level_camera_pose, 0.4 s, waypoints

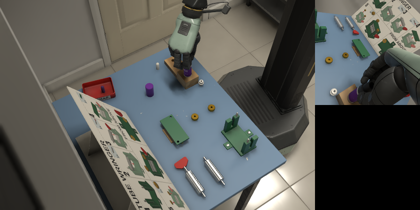R 67 913 791, 4 100 7, -50 8 -86, 19, tips 21 34 149, 30 72 149, 8 73 149, -13 52 67. Base. Camera 1036, -3 83 56, 100 4 0
R517728448504600507450508414019t500500500i500500500m500500500r500500500 B500500500

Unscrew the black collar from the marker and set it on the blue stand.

R518728447500600507510507401003t500525492i499492497m500490496
